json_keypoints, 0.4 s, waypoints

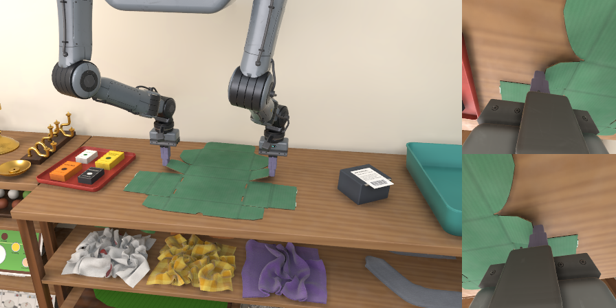R 275 -235 890, 0 -1 -100, -1 -100 1, 0. L 276 148 890, 0 0 -100, 0 -100 0, 0. Base. Camera -966 -308 1544, 89 16 -43, 18 -98 1
{"right": {"points": [274.9, -234.2, 1010.3, 275.0, -225.0, 890.3, 274.8, -245.0, 890.4]}, "left": {"points": [276.3, 147.8, 1009.5, 276.3, 138.2, 889.5, 276.3, 158.2, 889.6]}, "base": [0.0, 0.0, 0.000]}

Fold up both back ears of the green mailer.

{"right": {"points": [274.7, -176.9, 1046.4, 274.6, -167.3, 926.4, 274.5, -187.3, 926.5]}, "left": {"points": [275.1, 91.1, 1045.7, 275.2, 81.1, 925.7, 275.2, 101.1, 925.7]}, "base": [-0.2, 0.1, 0.000]}
